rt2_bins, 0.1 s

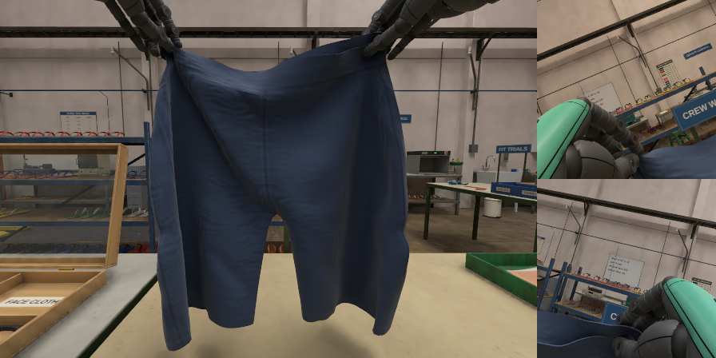R 634 -163 537, 64 52 -57, 66 0 75, 0, tips 16 42 124, 24 54 126, 4 52 125, -12 48 121, -27 50 110. L 630 160 540, 70 -34 -62, -66 1 -75, 0, tips 17 -46 122, 26 -56 126, 4 -52 125, -12 -48 122, -27 -50 109. Base. Head 0 -14. Camera 250 0 364, 100 0 -10, 0 -100 0

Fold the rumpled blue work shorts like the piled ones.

0 128 126 128 128 128 128 255 128 128 128 128 128 128 128 128 128 128 128 128 128 128 128 128 128 128 128 128 128 255 128 128 128 128 128 128 128 128 128 128 128 128 128 128 128 128 128 128 128 128
